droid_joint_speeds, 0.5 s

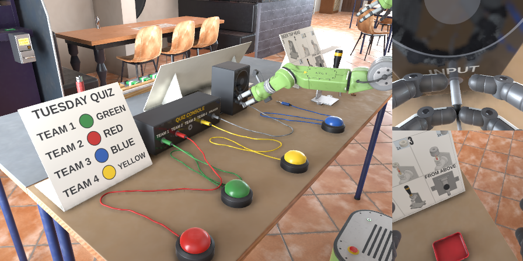R joints 52 -14 71 91 151 132 -153, 439 -522 355, 64 -30 -71, -43 -90 0, 126, tips 18 -74 147, 18 74 147, -18 74 147, -18 -74 147. L joints 10 -13 59 40 34 -46 72, 683 242 54, 77 -11 -63, -14 -99 0, 18, tips 18 17 131, 18 -17 130, -18 -9 130, -18 9 131. Torso joints 734. Base. Camera 14 1352 546, 58 -68 -44, -76 -65 0

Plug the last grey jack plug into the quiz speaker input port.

[0.00, 0.00, 0.00, 0.00, 0.00, 0.00, 0.00, 0.00, 0.000, 0.000, 0.000, 0.000, 0.000, 0.000, 0.000, 0.000, 0.000, 0.000, 0.000, 0.000, 0.00, -0.01, 0.01, 0.01, 0.00, 0.00, 0.00, 0.85, 0.000, 0.004, 0.000, 0.000, -0.004, 0.000, 0.000, -0.045, 0.013, 0.000, 0.041, 0.011, 0.000, -0.001, 0.000, 0.001]
